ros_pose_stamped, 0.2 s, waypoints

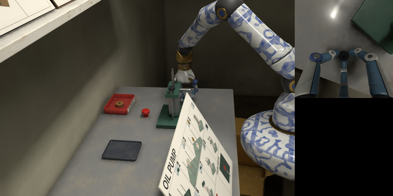R 521 -190 18, 0 1 -100, 96 28 0, 28, tips 0 -22 147, 20 11 147, -19 11 147. Base. Camera 116 1060 721, 38 -80 -47, -92 -40 -8
pose: {position: {x: 0.5206, y: -0.1901, z: 0.0178}, orientation: {x: -0.599, y: -0.801, z: -0.004, w: 0.001}}
gripper: {position: 0.0284}
thumb: {thumb_x: 0.0000, thumb_y: -0.0219, thumb_z: 0.1466}
index: {index_x: 0.0198, index_y: 0.0114, index_z: 0.1466}
middle: {middle_x: -0.0189, middle_y: 0.0111, middle_z: 0.1470}
base: {forward: 0.0000, left: 0.0000, turn_left: 0.000}

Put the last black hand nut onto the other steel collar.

pose: {position: {x: 0.5207, y: -0.1901, z: 0.0155}, orientation: {x: -0.599, y: -0.801, z: -0.004, w: 0.000}}
gripper: {position: 0.0240}
thumb: {thumb_x: 0.0000, thumb_y: -0.0209, thumb_z: 0.1466}
index: {index_x: 0.0188, index_y: 0.0104, index_z: 0.1466}
middle: {middle_x: -0.0169, middle_y: 0.0101, middle_z: 0.1470}
base: {forward: 0.0001, left: 0.0000, turn_left: 0.000}
